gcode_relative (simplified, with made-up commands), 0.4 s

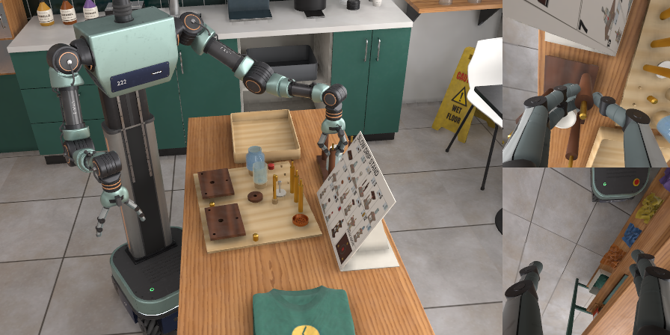R 457 -274 116, 0 0 -100, 0 100 0, 126, tips 0 -75 146, 12 74 147, -12 74 147. L 570 540 144, 0 0 -100, -35 -94 0, 15, tips 0 16 144, 12 -16 146, -12 -16 146. Base. Camera 1867 -647 1230, -71 45 -55, 56 83 -4

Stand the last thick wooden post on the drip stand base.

T2 G91 G1 X-0.6 Y0.2 Z-8.1 A0.0 B0.0 C0.0 S0.3
